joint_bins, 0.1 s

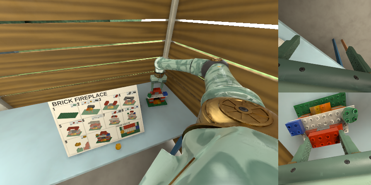R joints 92 82 -94 79 119 -91 62, 441 -589 853, 0 1 -100, 62 78 1, 63. L joints 106 73 -78 137 147 -125 109, 351 290 1009, 0 0 -100, 0 100 0, 110. Torso joints 261. Base. Head -48 40. Camera 155 -63 1307, 51 -57 -64, -74 -67 0

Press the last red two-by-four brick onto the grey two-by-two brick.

127 128 128 127 128 129 127 122 128 128 128 128 128 128 128 255 128 128 128 128 128 128
